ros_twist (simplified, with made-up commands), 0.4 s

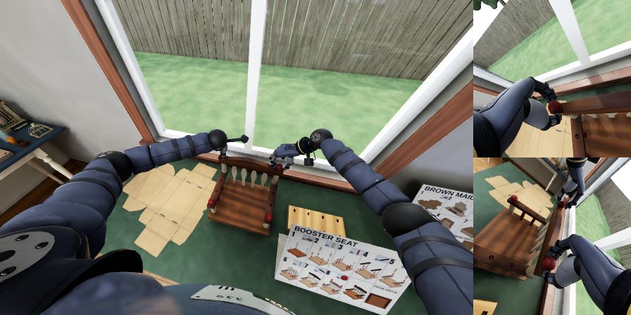R 607 -61 296, 0 -1 -100, 17 99 -1, 31, tips 15 24 124, 24 70 126, 6 70 126, -10 41 65, -21 40 58. L 613 211 298, 0 -1 -100, -93 -36 0, 31, tips 15 -24 125, 24 -70 125, 6 -70 126, -10 -41 64, -22 -40 58. Base. Head 14 49. Camera 125 19 878, 63 16 -76, 25 -97 0

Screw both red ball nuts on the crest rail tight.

right_twist: {linear: {x: -0.002, y: 0.001, z: 0.001}, angular: {x: 0.01, y: 0.01, z: 1.20}}
right_gripper: {position: 0.025}
right_thumb: {thumb_x: -0.001, thumb_y: 0.008, thumb_z: -0.001}
right_index: {index_x: 0.000, index_y: -0.008, index_z: 0.000}
right_middle: {middle_x: 0.001, middle_y: -0.009, middle_z: 0.000}
right_ring: {ring_x: 0.000, ring_y: 0.000, ring_z: 0.000}
right_little: {little_x: 0.000, little_y: -0.003, little_z: 0.004}
left_twist: {linear: {x: 0.001, y: 0.001, z: 0.000}, angular: {x: -0.01, y: 0.00, z: 1.67}}
left_gripper: {position: 0.025}
left_thumb: {thumb_x: 0.002, thumb_y: -0.014, thumb_z: -0.001}
left_index: {index_x: 0.000, index_y: 0.003, index_z: 0.001}
left_middle: {middle_x: 0.001, middle_y: 0.009, middle_z: -0.001}
left_ring: {ring_x: 0.000, ring_y: 0.002, ring_z: 0.003}
left_little: {little_x: 0.001, little_y: 0.001, little_z: 0.003}
cmd_vel: {linear: {x: 0.000, y: 0.000}, angular: {z: 0.000}}
head: {pan: 0.00, tilt: 0.00}
